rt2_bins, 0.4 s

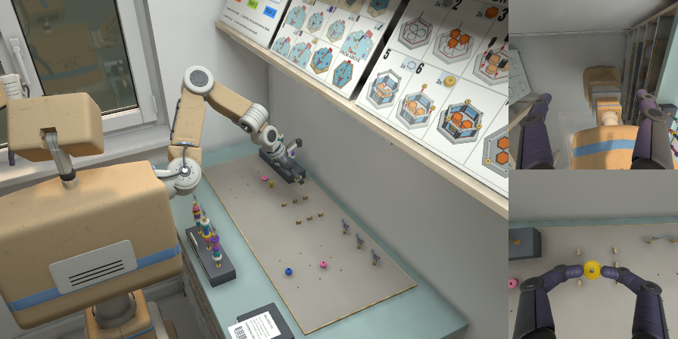R 99 -698 143, -6 -51 -86, -100 10 1, 23, tips 0 -21 130, 0 18 131. L 397 98 320, 0 0 -100, 0 -100 0, 126, tips 0 75 146, 0 -74 147. Base. Camera -953 -87 1001, 77 -32 -56, -42 -91 -5

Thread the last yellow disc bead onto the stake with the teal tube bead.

0 199 117 147 127 127 176 215 128 128 128 128 128 128 128 128 128 128 128 128 0 128 128 128 128 128 128 128 128 128
